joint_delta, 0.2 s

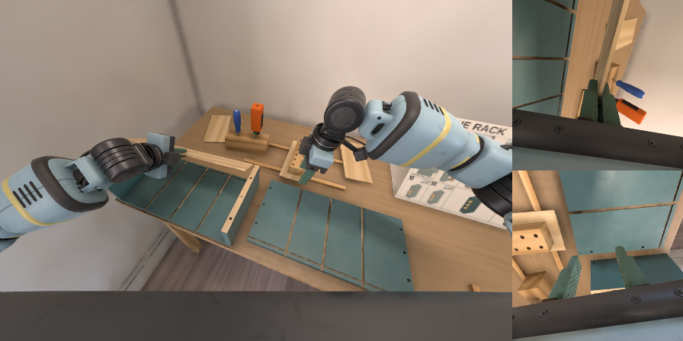R joints 103 38 -76 105 85 -89 -13, 500 -139 177, 4 17 -98, -98 22 0, 50. L joints 74 55 -55 120 34 -63 -45, 580 239 179, 76 -18 -63, 59 -20 78, 3. Torso joints 419. Base. Head 0 50. Camera 184 0 562, 64 0 -77, 0 -100 0

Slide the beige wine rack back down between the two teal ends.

R500500500500500500500501 L592446487426641386426497 B500500500
